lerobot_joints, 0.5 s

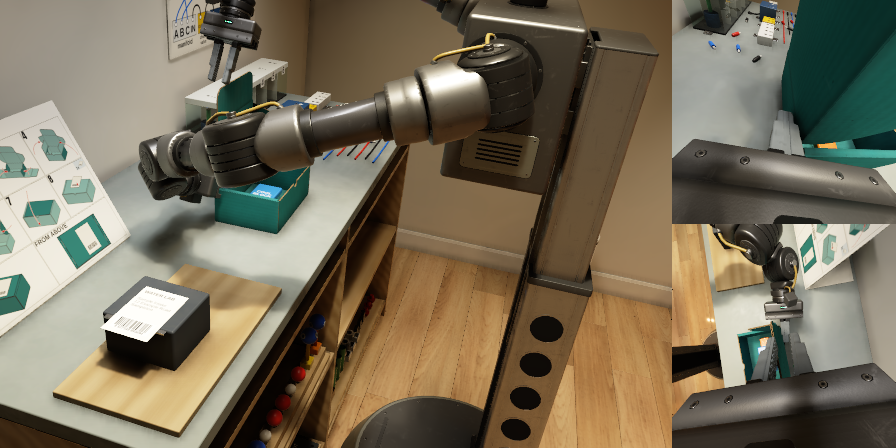R joints 107 9 -98 69 -63 27 68, 620 21 307, 4 48 -88, 100 3 7, 20. L joints 71 20 -96 55 -31 47 43, 619 34 69, -10 -89 -44, -99 11 0, 0. Torso joints 796. Base. Camera 49 1160 663, 22 -85 -47, -95 -29 8
{"right_j1.pos": 107.1, "right_j2.pos": 8.6, "right_j3.pos": -97.5, "right_j4.pos": 69.3, "right_j5.pos": -62.5, "right_j6.pos": 27.4, "right_j7.pos": 68.1, "right_grip.pos": 18, "left_j1.pos": 70.8, "left_j2.pos": 19.9, "left_j3.pos": -96.3, "left_j4.pos": 54.7, "left_j5.pos": -30.7, "left_j6.pos": 46.9, "left_j7.pos": 42.9, "left_grip.pos": 0, "t1.pos": 795.7, "forward.pos": 0.0, "left.pos": 0.0, "turn_left.pos": 0.0}

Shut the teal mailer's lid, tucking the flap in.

{"right_j1.pos": 107.4, "right_j2.pos": 14.1, "right_j3.pos": -94.2, "right_j4.pos": 101.2, "right_j5.pos": -62.7, "right_j6.pos": 2.6, "right_j7.pos": 86.0, "right_grip.pos": 18, "left_j1.pos": 70.9, "left_j2.pos": 19.7, "left_j3.pos": -96.5, "left_j4.pos": 54.1, "left_j5.pos": -30.8, "left_j6.pos": 47.5, "left_j7.pos": 42.9, "left_grip.pos": 0, "t1.pos": 794.0, "forward.pos": 0.0, "left.pos": 0.0, "turn_left.pos": 0.0}
